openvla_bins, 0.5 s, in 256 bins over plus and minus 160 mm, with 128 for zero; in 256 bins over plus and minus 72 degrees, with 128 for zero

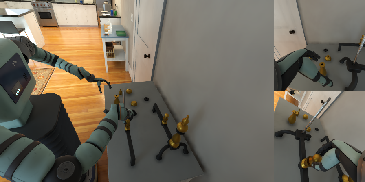R -57 179 742, -7 77 63, 57 -49 66, 23, tips 12 20 104, 18 56 105, 3 55 106. L -235 -11 927, 42 89 18, -68 44 -59, 73, tips 13 3 105, 18 -82 106, 3 -82 106. Base. Camera 1552, 6 -76 -64

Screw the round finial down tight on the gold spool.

129 127 128 122 206 193 23 128 128 128 128 128 128 128 128 128 128 128 128 128 128 128 229 128 128 128 128 128 128 128 128 128 128 128 128
